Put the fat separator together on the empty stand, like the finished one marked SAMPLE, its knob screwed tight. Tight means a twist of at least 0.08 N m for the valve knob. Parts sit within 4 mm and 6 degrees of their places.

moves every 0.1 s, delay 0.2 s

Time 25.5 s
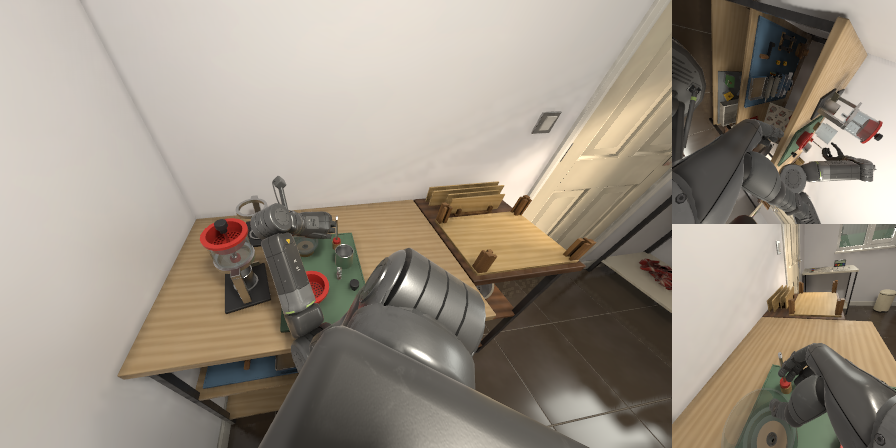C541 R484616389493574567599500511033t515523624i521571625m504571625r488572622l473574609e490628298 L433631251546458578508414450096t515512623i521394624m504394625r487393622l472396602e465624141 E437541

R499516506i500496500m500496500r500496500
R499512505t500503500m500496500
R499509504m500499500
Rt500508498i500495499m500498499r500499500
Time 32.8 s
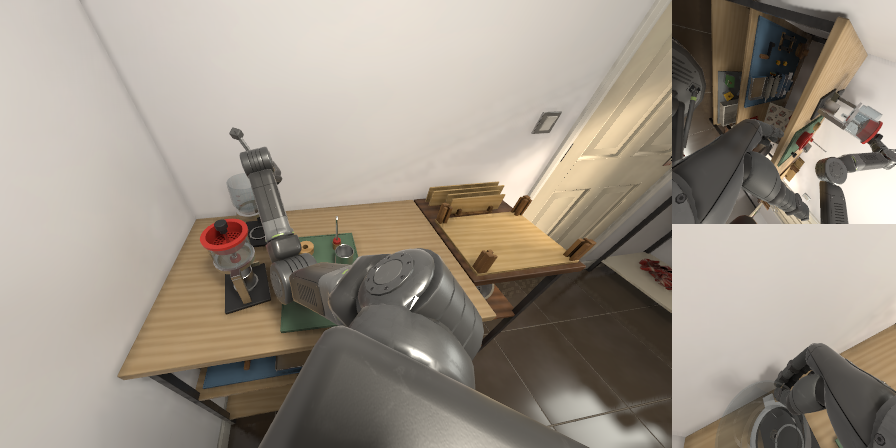C541 R432596425438571534555508583000t515539624i521551625m505552625r487548622l472549610e476605328 L433631251546458578508414450096t515512623i521394624m504394625r487393622l472396602e466624141 E437541

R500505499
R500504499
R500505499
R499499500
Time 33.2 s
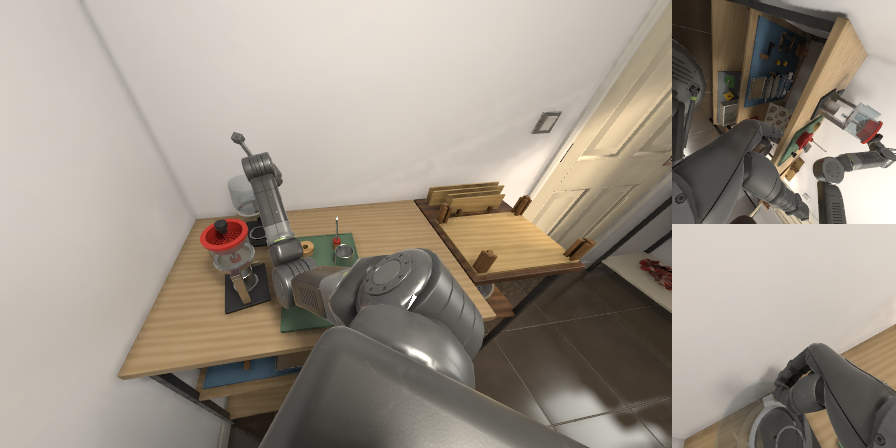C541 R432598425438570535555507583000t515540624i521551625m505551625r487548621l472549610e477607327 L433631251546458578508414450096t515512623i521394624m504394625r487393622l472396602e466624141 E437541

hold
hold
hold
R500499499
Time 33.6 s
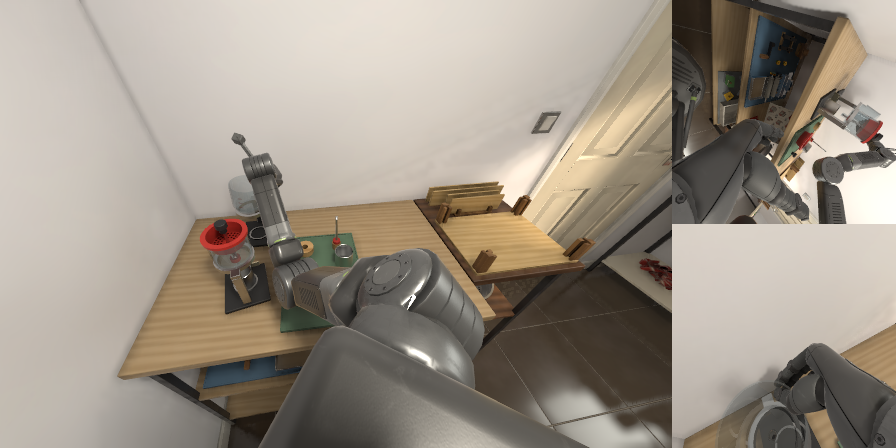C541 R432598425437570535555507584000t515540624i521551625m505552625r487548621l472549610e476607328 L433631251546458578508414450096t515512623i521394624m504394625r487393622l472396602e465624141 E437541

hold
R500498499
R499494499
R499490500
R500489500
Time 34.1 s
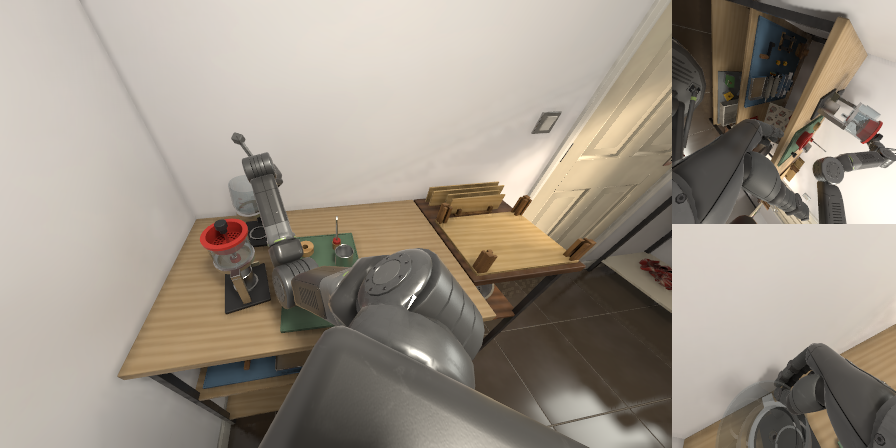C541 R432598425438570535555507584000t515540624i521551625m505552625r487548621l472549610e477607327 L433631251546458578508414450096t515512623i521394624m504394625r487393622l472396602e465624141 E437541

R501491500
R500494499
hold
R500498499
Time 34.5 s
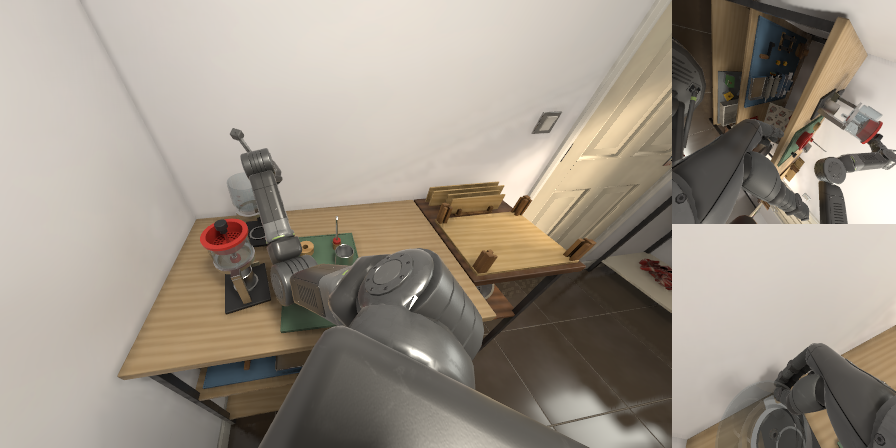C541 R432595425438570535555507583000t515540624i521551625m505552625r487548621l472549610e476605328 L433631251546458578508414450096t515512623i521394624m504394625r487393622l472396602e466624141 E437541

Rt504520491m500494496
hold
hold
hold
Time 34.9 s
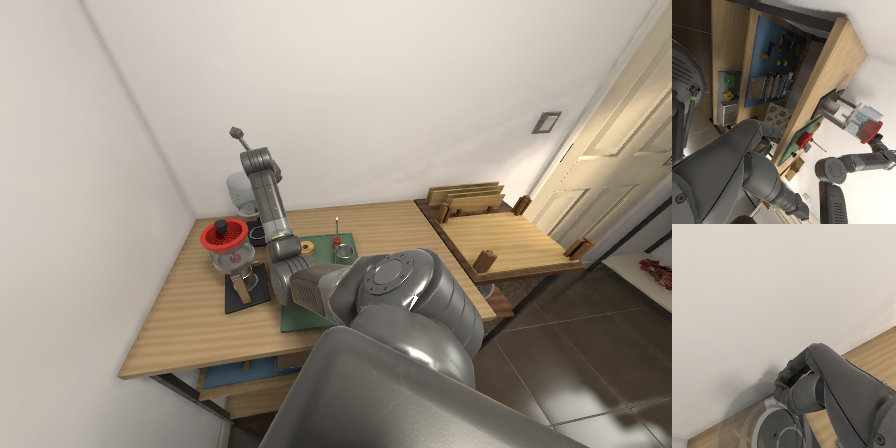C541 R432595425438570535555507583000t515540624i521551625m504552625r487548621l472549610e476605328 L433631251546458578508414450096t515512623i521394624m504394625r487393622l472396602e466624141 E437541

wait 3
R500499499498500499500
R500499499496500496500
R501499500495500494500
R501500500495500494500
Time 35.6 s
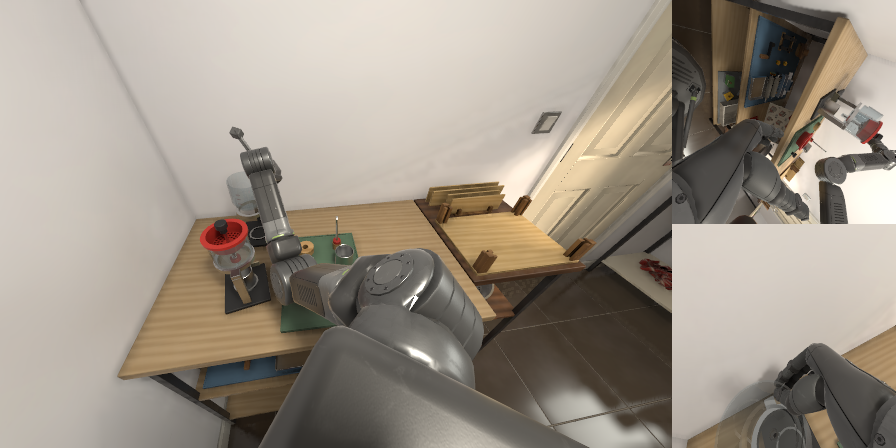C541 R432595425438570535555507583000t516540624i521551625m504551624r487548621l472549610e475605329 L433631251546459578508414450096t515512623i521394624m504394625r487393622l472396602e466624141 E437541

R501502499496500496500
R500503499
R500504499
R500504499
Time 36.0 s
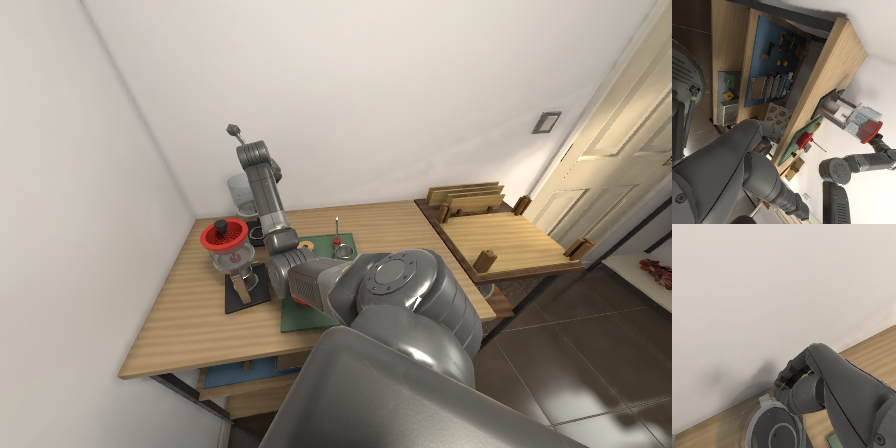C541 R432596425443577530555509583000t516540624i521551625m504551624r488548621l472549610e474601331 L433631251546459578508414450096t515512623i521394624m504394625r487393622l472396602e466624141 E437541

R500505499t503520492m500495498
R500505499
R500505499
R500505499
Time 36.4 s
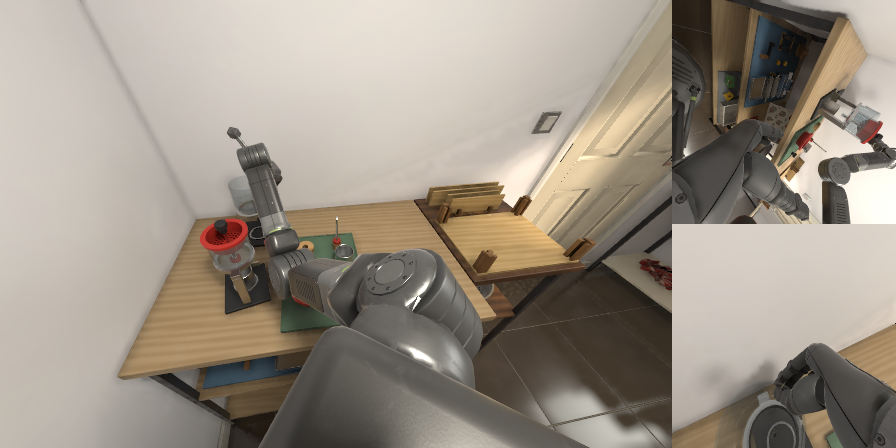C541 R432597425444577530555509583000t516540624i521551625m504551624r488548621l472549610e475602330 L433631251546459578508414450096t515512623i521394624m504394625r487393622l472396602e466624141 E437541

R500504499
R500504499
R500504499
R500505499
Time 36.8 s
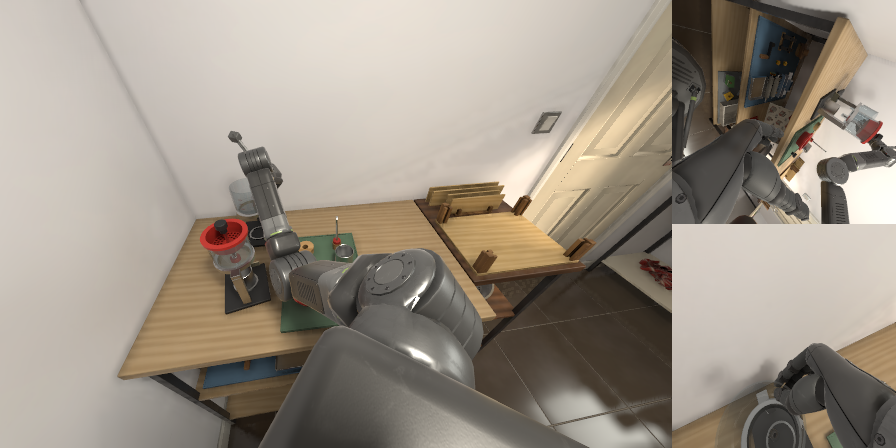C541 R432600425444577529555509583000t515540624i521551625m504551625r487548621l472549610e475603330 L433631251546459578508414450096t515512623i521394624m504394625r487393622l472396602e466624141 E437541

R500504499
hold
hold
Rt501511496i499494498m500497499r500499500
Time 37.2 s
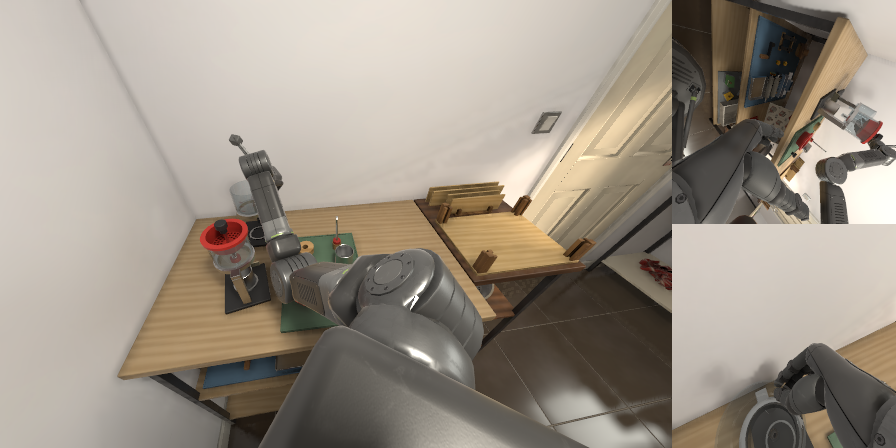C541 R432602425443577530555509583000t516540624i521551625m504551625r488548621l472549610e476604329 L433631251546458578508414450096t515512623i521394624m504394625r487393622l472396602e466624141 E437541

Rt499500500i500499500m500500501r500501500
Rt500499500i500501500m500501500l500501500
Rt500499500i500502500m500502500r500502500l500502500
Rt500499500i500503500m500503500r500503500l500503500
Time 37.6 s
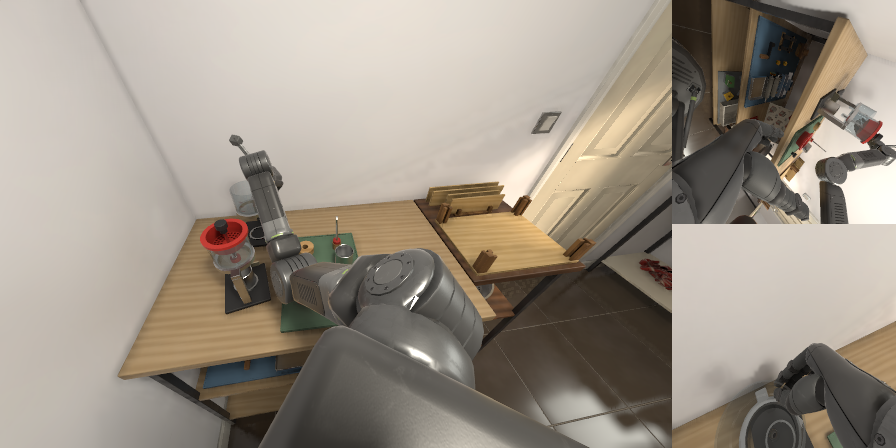C541 R432602425443577530555509583000t515539624i521552626m503551625r487548621l472549610e476605329 L433631251546458578508414450096t515512623i521394624m504394625r487393622l472396602e466624141 E437541

R500500500t500498500i500503500m500503500r500504500l500504500
Rt500491500i500510500m500510500r500513501l500513500
Rt500489500i500513500m500511500r500518501l500517500
Rt500492500i500510500m500511500r500514500
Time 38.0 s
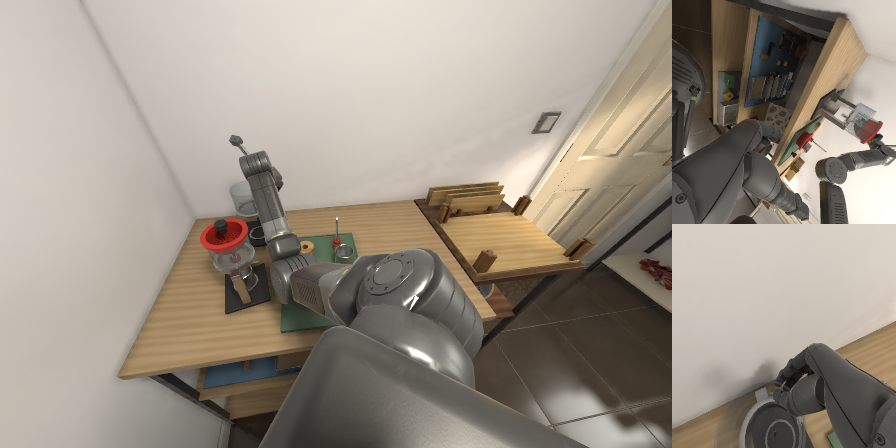C541 R432603425443577529555509583002t515537624i521554625m503554625r487550621l472551610e476605329 L433631251546458578508414450096t515512623i521394624m504394625r487393622l472396602e466624141 E437541

Rl500509500
Rm501503500
Ri500501500
R500494499
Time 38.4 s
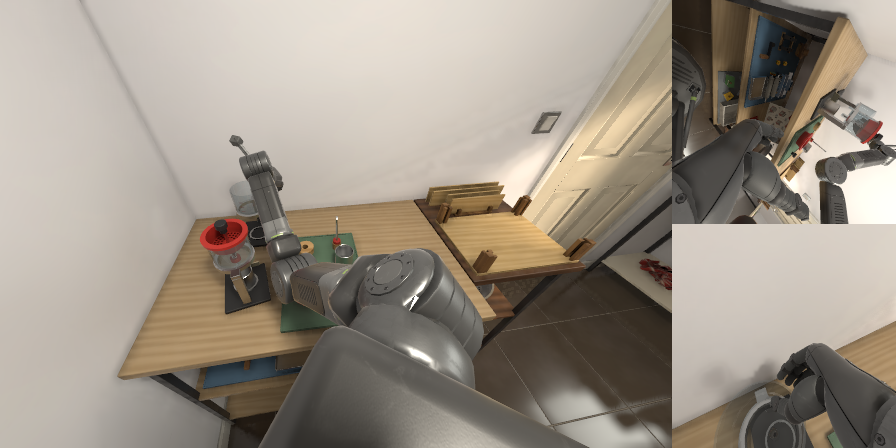C541 R432603425443577529555509583024t515527624i521566625m503566625r487567622l472568610e476605329 L433631251546458578508414450096t515512623i521394624m504394625r487393622l472396602e466624141 E437541

R500485499
R500477499
R500472500
R500474499
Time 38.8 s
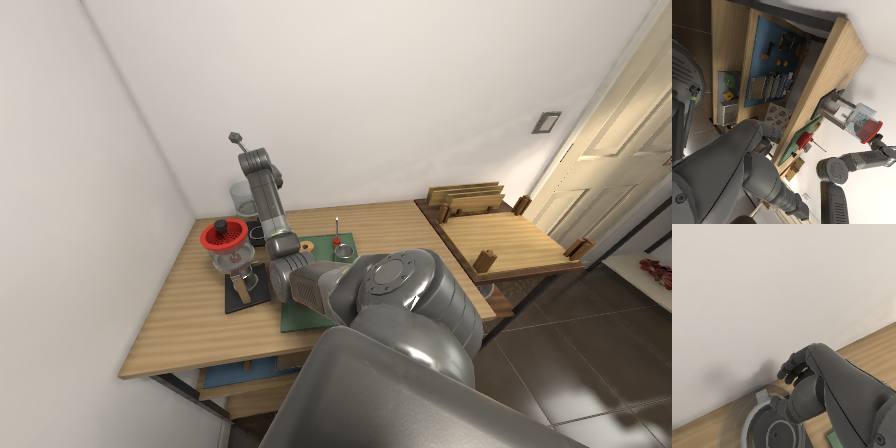C541 R432600425443577529555509583025t515526624i521567625m504567625r487567621l472570610e475604330 L433631251546458578508414450096t515512623i521394624m504394625r487393622l472396602e466624141 E437541

R500480499
R499488499
hold
hold
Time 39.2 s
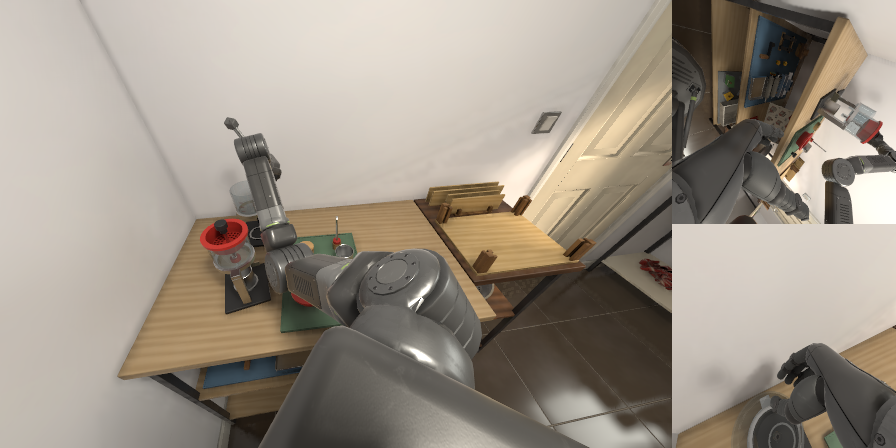C541 R432591425444577529555509583025t515526624i521567625m504567625r487567621l472570610e473599332 L433631251546458578508414450096t515512623i521394624m504394625r487393622l472396602e466624141 E437541

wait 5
Rt500499500i500502500
Rt499491501i500511502m500506501r500495498l501499499
Rt499477502i501525502m500519503r501482485l504487494
Rt500471500i502530500m501526502r502472464l506474480
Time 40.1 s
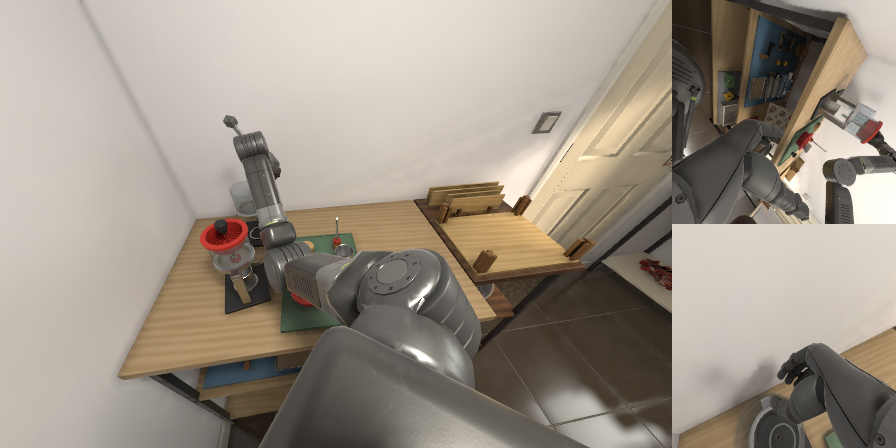C541 R432590425443577529555509583026t515526624i521568625m504567625r487567621l472570610e473598332 L433631251546458578508414450096t515512623i521394624m504394625r487393622l472396602e466624141 E437541

Rt501472498i502527497m502528500r502479453l506472463
Rt501480497i502516497m502523498r502491461l504483458
Rm501514498r500500479l502495473
Rr500501493l500500486
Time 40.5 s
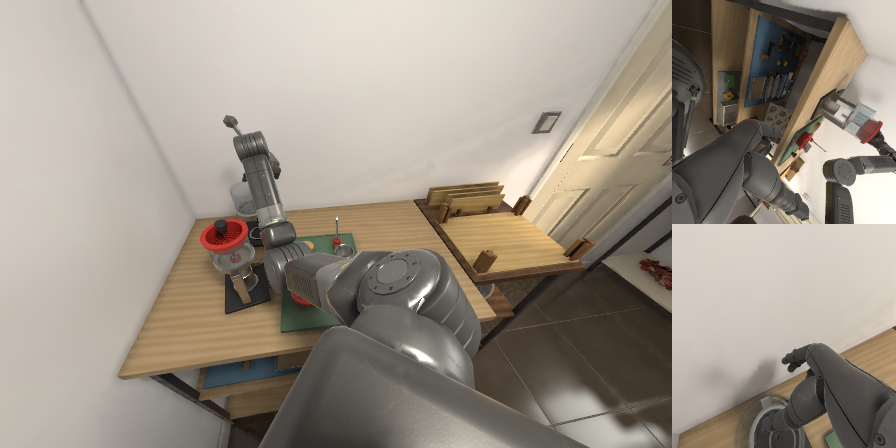C541 R432590425443577529555509583088t515495625i523601626m506596627r490539579l479541582e473598332 L433631251546458578508414450096t515512623i521394624m504394625r487393622l472396602e466624141 E437541

Rm500502499r500500498
R504494498501499500500t499507501i500495500m500495499r500500499l500500497
R511487496501497501500t500510502m500490500
R523484491501495503500t500509501i500497500m500495500
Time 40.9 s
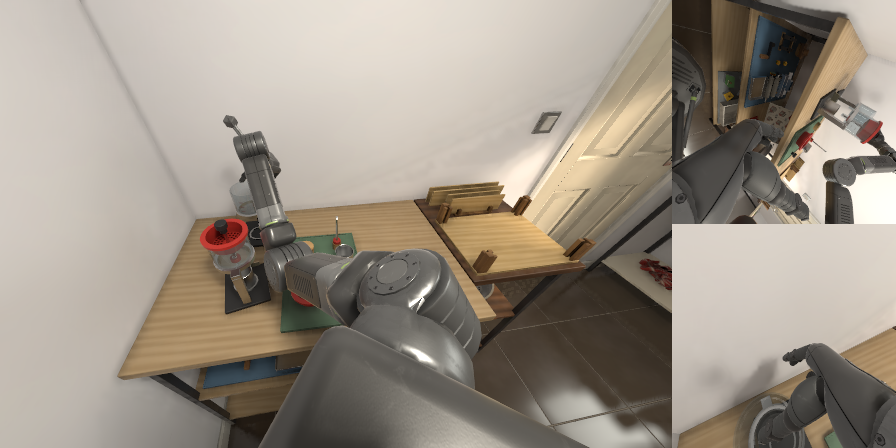C541 R432590425443577529555509583096t515488623i524604625m506606625r490540567l479539561e473598332 L433631251546458578508414450096t515512623i521394624m504394625r487393622l472396602e466624141 E437541

R538488485502493505500m500495500
R549497480502491505500t500501500e526528495
R554505478503490505500i500505498e531531493
R553510478503490505500t500505501m500498501l500500499e531530490
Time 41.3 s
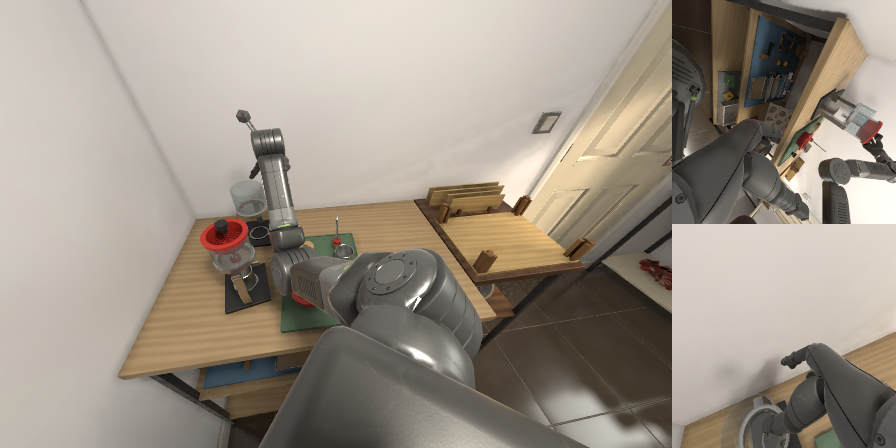C541 R440586422439574527550509586084t515498624i523595627m506599625r490540566l479539560e476601332 L433631251546458578508414450096t515512623i521394624m504394625r487393622l472396602e466624141 E437541

R552513478502490506500t499500500i500507498m500499500e530527487
R551516478502490506500t500499500i501504498
R551518479502490505500i501503498
R550520479502491505500
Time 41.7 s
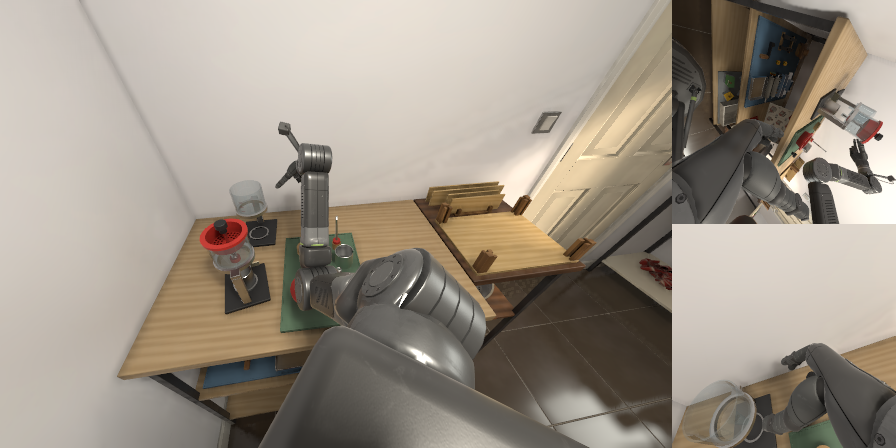C541 R462589412429568521536509593082t515500625i523597627m506596625r490540566l478539559e487613328 L433631251546459578508414450096t515512623i521394624m504394625r487393622l472396602e465624141 E437541

R550520479502491505500i500503498
R548522478502490505500i500504498
R548523479503490505500t500502500i500507498m500499500
R547524479503490506500t500510501i500503499m500495500r500501498l501500499
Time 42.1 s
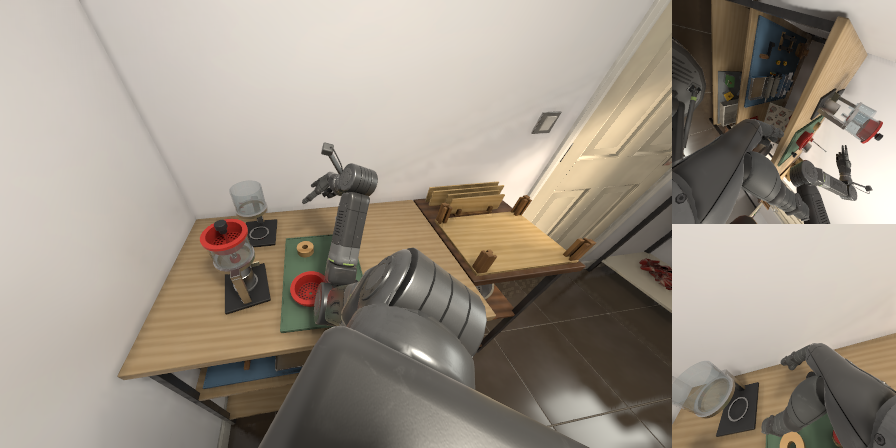C541 R482597403423562513523508597083t515497625i523595627m506596625r490540566l478539559e498622322 L433631251546459578508414450096t515512623i521394624m504394625r487393622l472396602e465624141 E437541

R546525478502491506500t500518501i500498500m500491500r500500497l501500497
R544527478502491505500t501520500i500495501m500491500r500500497
R543529478502490505500t500492499i501505498m500505500r500500502l500500501e536512480
R541530478502490505500i501508497l500500503e540511477
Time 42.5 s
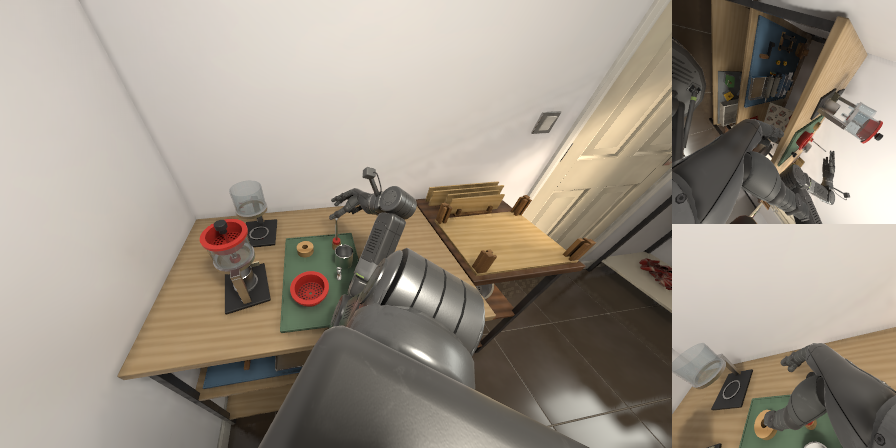C541 R500607394417555505510506599067t515509626i523593628m506589625r490540564l479539557e508628315 L433631251546459578508414450096t515512623i521394624m504394625r487393622l472396602e465624141 E437541

R540532478502490505500i501509497e545509472
R532533479502491505500i500506498e533506474
R521533481502492504500i500505498e520505478
R508528485502494504500i500504498
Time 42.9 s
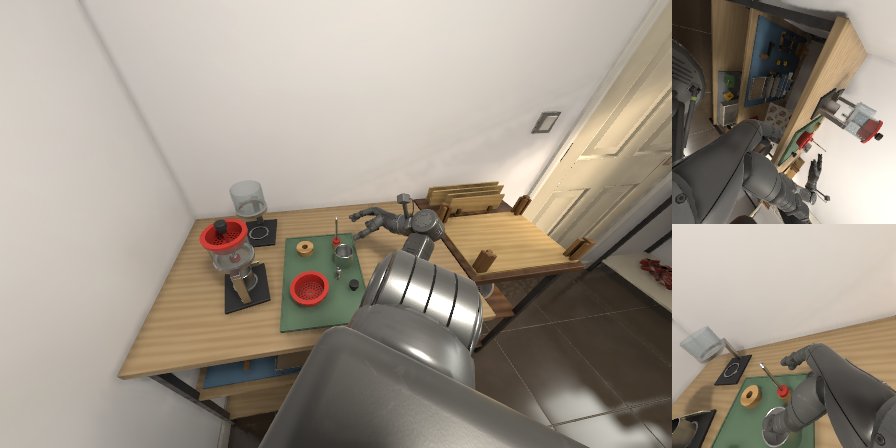C541 R515617387414550497498503600080t515500625i524595627m506595625r490540566l479539560e522632306 L433631251546459578508414450096t515512623i521394624m504394625r487393622l472396602e465624141 E437541

R499520490501496502500t500506500i500506498m500497500r500500499l500500499
R495512495501498501500t500514501i500502499m500493500r500500497l500500497
R495505498500499500500t501520501i500499500m500490500l501500497
Rt500495499i501501498m500503500r500500501l500500501
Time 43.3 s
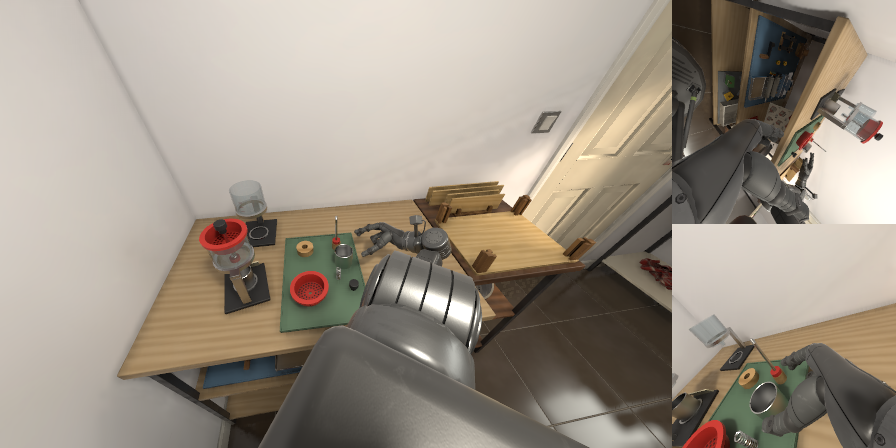C541 R520629380412546490489500599079t515501625i523595627m506595625r490540566l479539559e527633300 L433631251546459578508414450096t515512623i521394624m504394625r487393622l472396602e465624141 E437541

Rt500488499i501503498r500500502
Ri501504498l500500502
Ri500502499
hold
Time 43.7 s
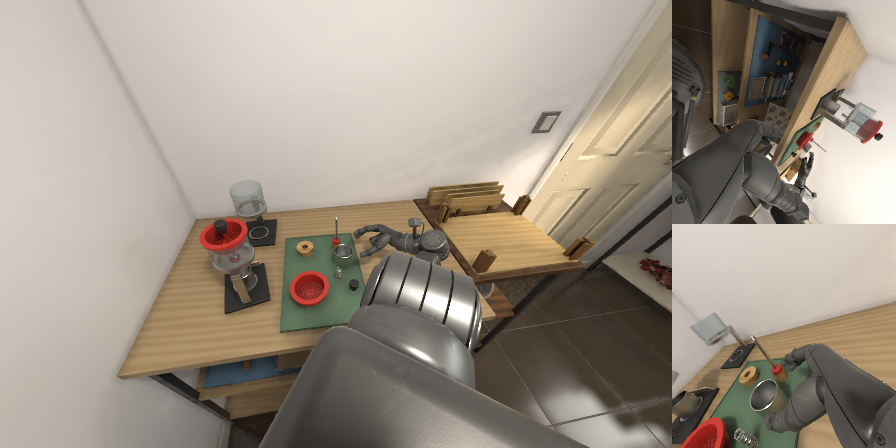C541 R519630380412545490489500599079t515501625i524595626m506595625r490540566l478539559e526633299 L433631251546459578508414450096t515512623i521394624m504394625r487393622l472396602e465624141 E437541

hold
R499499500
hold
R498499501
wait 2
R499500500
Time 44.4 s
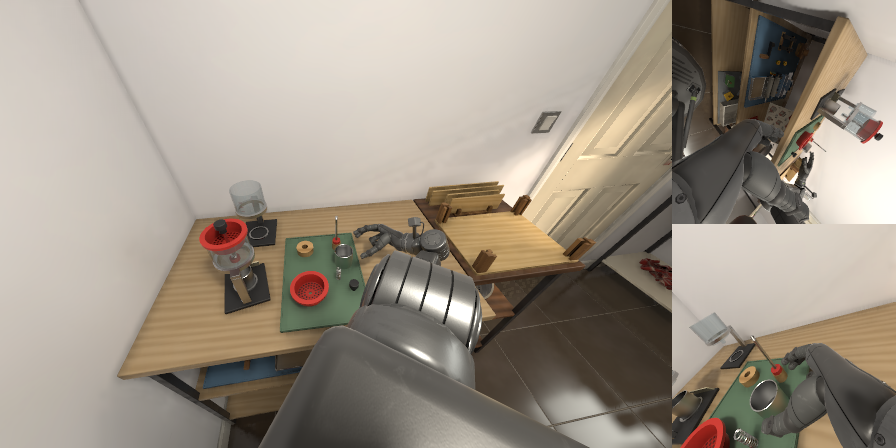C541 R519630380412546490489500599083t515497624i524596626m506596625r490540566l479539559e526633299 L433631251546459578508414450096t515512623i521394624m504394625r487393622l472396602e465624141 E437541

hold
hold
R491504499
R482510497t500503500i500499500m500497500
R475514496t500504500i500497500m500496500
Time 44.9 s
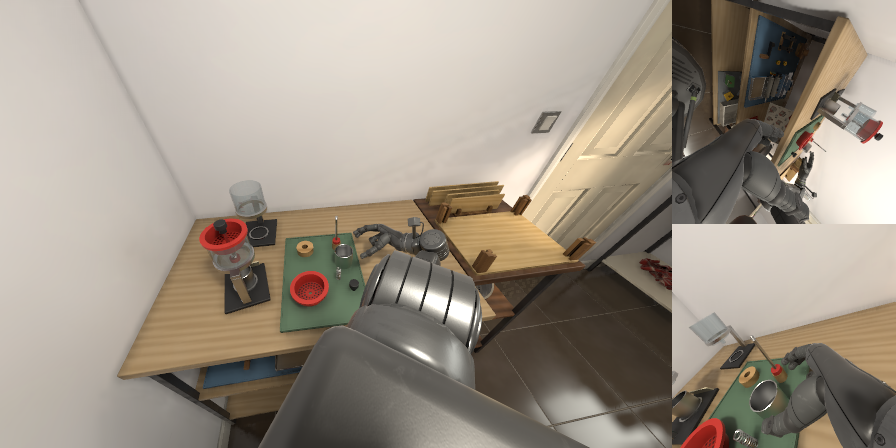C541 R519630380412546490489500599083t515497624i524596626m506596625r490540566l479539559e526633299 L433631251546459578508414450096t515512623i521394624m504394625r487393622l472396602e465624141 E437541

R475515496
R478513497i500501500m500499500
R482511497t500506500i500499500m500497500r500500499l500500499
R486509498t499500500m500499500r500500501l501500500
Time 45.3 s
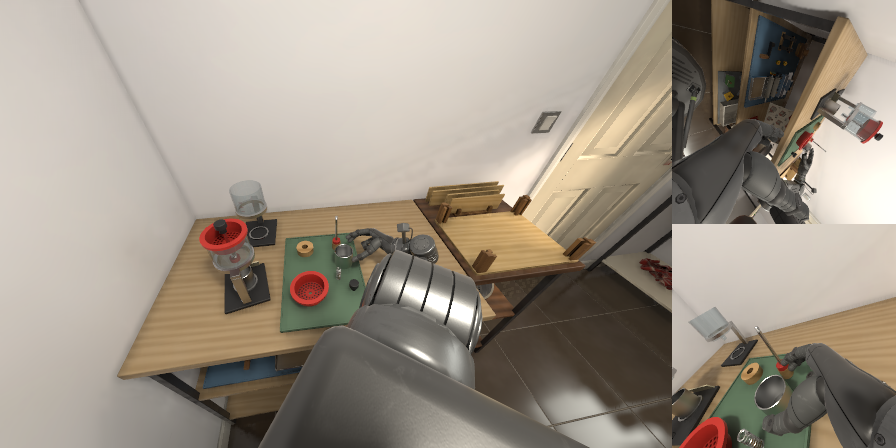C541 R512635379412546490489500599077t515501624i524593626m506593625r490540566l479539559e521634295 L433631251546459578508414450096t515512623i521394624m504394625r487393622l472396602e465624141 E437541

R489507498t500503500i500499500m500498500r500500499
R493504499t500498500i500499500m500501500r500500501l500500501
hold
Rt500498500
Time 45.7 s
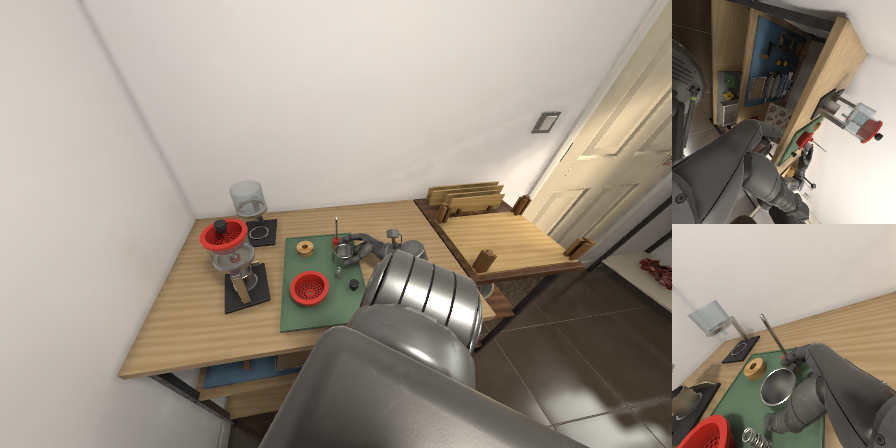C541 R506638378412545490489500599073t515504624i524593626m506591625r490540566l479539559e517635293 L433631251546458578508414450096t515512623i521394624m504394625r487393622l472396602e465624141 E437541

Rt500503500m500497500
Rt500505500i500497500m500495500
Rm500495500
Rt500504500i500497500m500495500
Rt500504500i500497500m500495500
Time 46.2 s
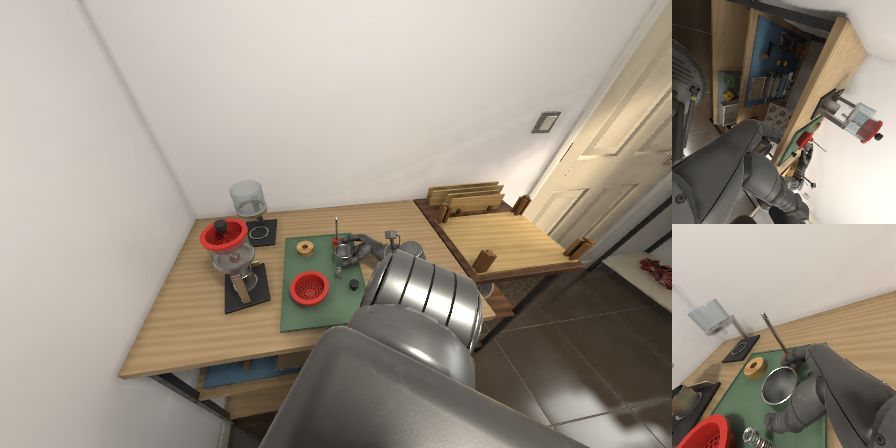C541 R505639378412546490489500599071t515505624i523592626m506589625r490540567l478539560e517635292 L433631251546458578508414450096t515512623i521394624m504394625r487393622l472396602e465624141 E437541

Rt500504500i500497500m500495500
Rt500504500i500497500m500495500
Rt500504500i500497500m500495500
Rt500499500i500497500m500501500
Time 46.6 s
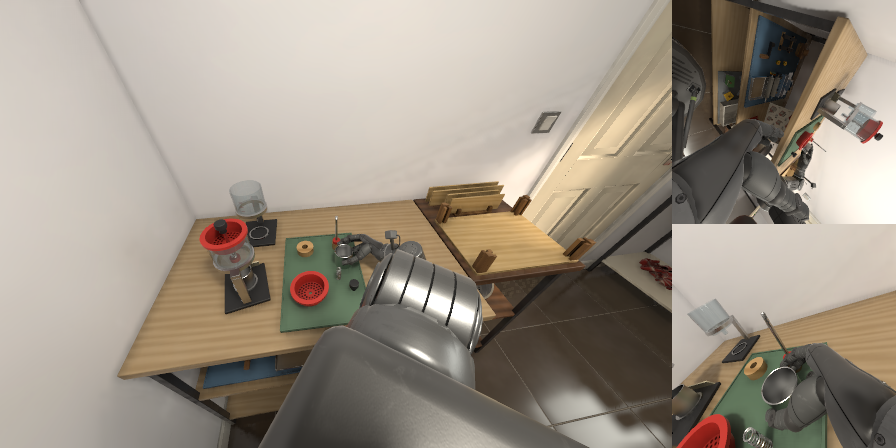C541 R505639378412546490489500599061t515510624i523588626m506583625r490540567l478539560e517635292 L433631251546458578508414450096t515512623i521394624m504394625r487393622l472396602e465624141 E437541

Ri500496500
hold
Ri500496500
Ri500496500
Ri500496500
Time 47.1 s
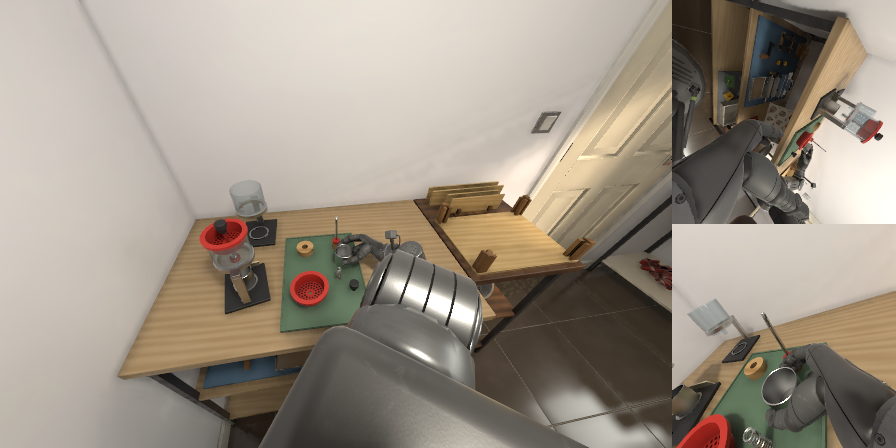C541 R505639378412546490489500599059t515509624i523583626m506584625r490540567l478539560e517635292 L433631251546458578508414450096t515512623i521394624m504394625r487393622l472396602e465624141 E437541

Ri500499500
Rt500507500i500498500m500497500r500500499l501500499
Rt500514499i500495499m500494499r500500497l501500497
Rt501519498i499492498m500491498
Rt501516498i499491498r500500497
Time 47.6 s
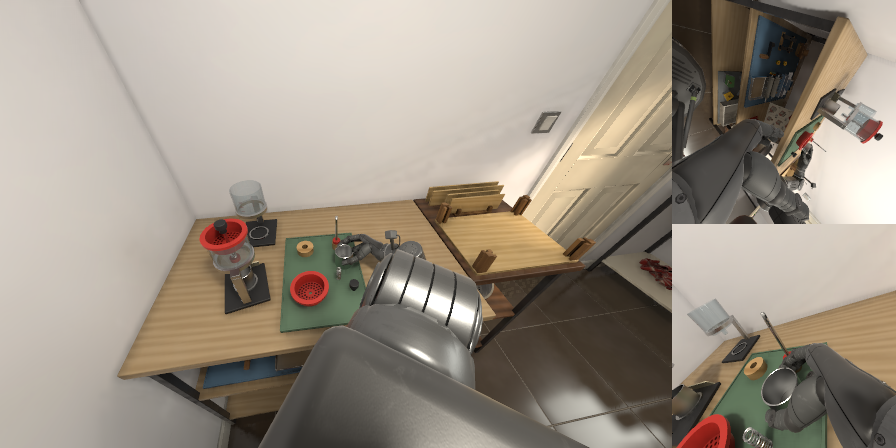C541 R505639378412546490489500599057t515509624i523580626m506583625r490540567l478539560e517635292 L433631251546458578508414450096t515512623i521394624m504394625r487393622l472396602e465624141 E437541

Rt501517498i499489499m500490499r500500497l501500497
Rr500500497
Rm500491499r500500497
Rr500500497l500500498
